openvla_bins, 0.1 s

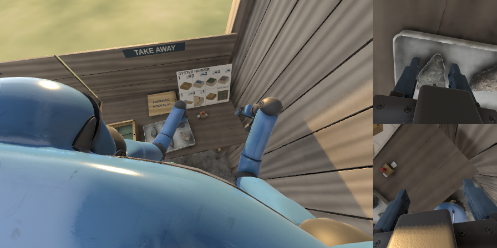R 334 -44 702, 5 10 99, 93 36 -8, 94. L -37 -7 963, 0 46 89, 28 85 -44, 52. Base. Camera 878, 0 -46 -89

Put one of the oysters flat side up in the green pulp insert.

128 128 128 128 128 128 255 128 128 128 128 128 128 32 128 128 128
